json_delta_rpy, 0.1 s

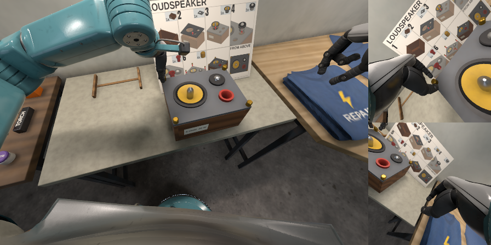R 484 -321 216, 0 -1 -100, 94 34 0, 10, tips 15 29 124, 15 65 125, 6 44 75. L 546 103 136, -1 0 -100, -100 -9 1, 11, tips 15 -28 125, 16 -66 125, 7 -43 72. Base. Camera 198 5 426, 51 4 -86, 8 -100 0

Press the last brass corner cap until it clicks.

{"left": {"position": {"x": -1.4, "y": 0.6, "z": 3.4}, "middle": {"middle_x": 0.0, "middle_y": -0.4, "middle_z": 1.2}}}
